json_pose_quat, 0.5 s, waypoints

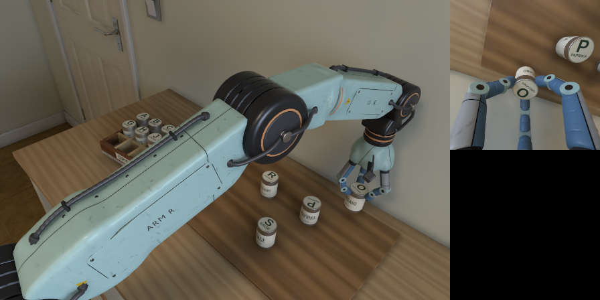R 649 -209 104, 1 0 -100, 27 96 0, 38, tips 0 -26 146, 24 14 146, -24 14 146. Base. Camera -14 -304 678, 63 47 -62, 61 -79 1
{"arm": {"position": [0.649, -0.209, 0.104], "rotation": [0.003, 0.138, 0.990, 0.000], "gripper": 0.038, "thumb": [0.000, -0.026, 0.146], "index": [0.024, 0.014, 0.146], "middle": [-0.024, 0.014, 0.146]}, "base": [0.000, 0.000, 0.000]}

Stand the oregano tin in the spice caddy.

{"arm": {"position": [0.629, -0.138, 0.161], "rotation": [0.005, 0.112, 0.994, 0.000], "gripper": 0.023, "thumb": [0.000, -0.009, 0.139], "index": [0.003, 0.001, 0.136], "middle": [-0.004, 0.002, 0.136]}}
